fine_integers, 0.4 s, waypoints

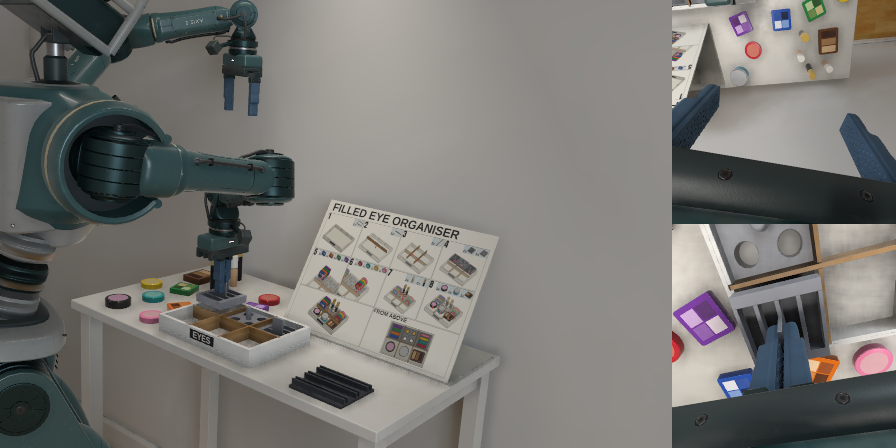R 403 129 81, 0 0 -100, -95 -31 0, 3. L 511 283 452, 0 0 -100, 0 100 0, 110. Base. Camera -296 -1292 604, 56 80 -23, 83 -56 7
40304,12868,8057,-25355,18497,63,291,51111,28309,45217,-8,31401,0,11000,0,0,0

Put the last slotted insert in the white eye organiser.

40193,12702,7657,-25358,18492,64,0,51109,28316,45115,-9,31401,-7,11000,-69,-3,5
